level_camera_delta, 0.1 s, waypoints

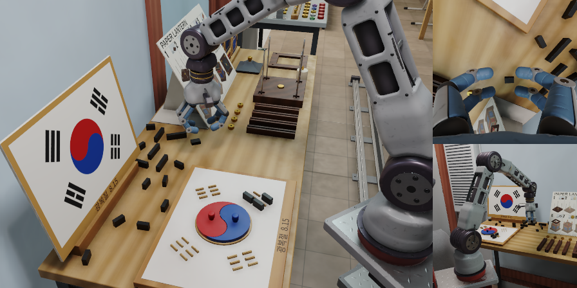R -36 589 935, 0 100 0, -96 0 -28, 33, tips 18 -25 131, 18 24 131, -18 24 131, -18 -25 131. Base. Camera 666, 0 57 82, 100 0 0

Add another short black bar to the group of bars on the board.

R481525517500502500499t500501500i500500500m500501500r500499500 B500500500
